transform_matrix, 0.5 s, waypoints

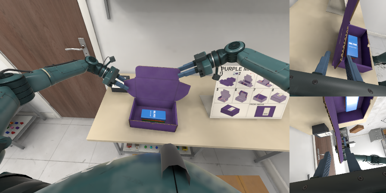R 587 -65 276, -3 85 -52, -100 -6 -4, 35. L 568 202 168, 6 -81 -58, -99 -10 4, 37. Base. Head 11 46. Camera 109 15 583, 68 13 -72, 19 -98 0
right matrix: 0.064 -0.998 -0.026 0.587 -0.522 -0.056 0.851 -0.065 -0.851 -0.041 -0.524 0.276; gripper: 0.035
left matrix: 0.085 -0.995 0.057 0.568 -0.572 -0.096 -0.815 0.202 0.816 0.037 -0.577 0.168; gripper: 0.037
base: 0.000 0.000 0.000
head: 0.187 0.803

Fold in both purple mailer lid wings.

right matrix: 0.069 -0.997 -0.021 0.585 -0.525 -0.054 0.850 -0.056 -0.848 -0.048 -0.527 0.270; gripper: 0.000
left matrix: 0.090 -0.994 0.063 0.569 -0.571 -0.103 -0.815 0.193 0.816 0.037 -0.576 0.162; gripper: 0.000
head: 0.186 0.800
